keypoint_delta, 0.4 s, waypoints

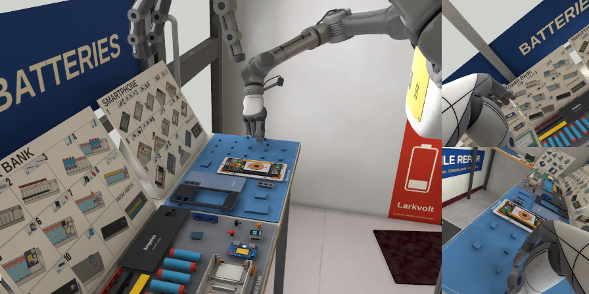R 129 579 1269, 17 98 -5, -27 0 -96, 8, tips 17 33 123, 18 68 124, 7 47 76, -11 44 68. L -37 118 542, 0 100 0, 96 0 -27, 104, tips 9 10 133, 25 -112 135, 6 -113 135, -11 -113 131. Base. Camera 1464, 0 43 90, 100 1 0

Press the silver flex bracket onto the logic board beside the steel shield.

R492493490501499488496499499t500503499i500498499m500500500r500500500 L500500499499501501499500501 B500500500
